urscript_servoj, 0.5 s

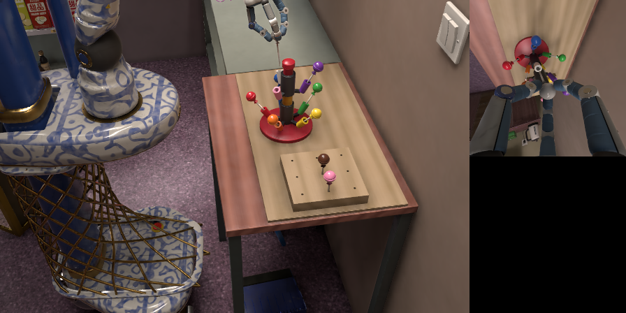R joints 31 15 63 113 -48 60 76, 496 77 257, 36 -31 -88, 85 -29 45, 22, tips 0 -19 146, 17 9 146, -16 9 146. Torso joints 543. Base. Camera 390 -1074 916, -1 73 -69, 100 -2 -4
servoj([0.5366, 0.2635, 1.0929, 1.9697, -0.8379, 1.0435, 1.3350])
rq_move(216)
set_thumb([0.000, -0.019, 0.146])
set_index([0.017, 0.009, 0.146])
set_middle([-0.016, 0.009, 0.146])
set_torso([0.543])
set_base([0.000, 0.000, 0.0000])

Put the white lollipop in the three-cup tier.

servoj([0.4833, 0.3088, 1.0395, 2.0180, -0.9277, 1.0090, 1.4226])
rq_move(243)
set_thumb([0.000, -0.011, 0.143])
set_index([0.006, 0.004, 0.141])
set_middle([-0.006, 0.002, 0.140])
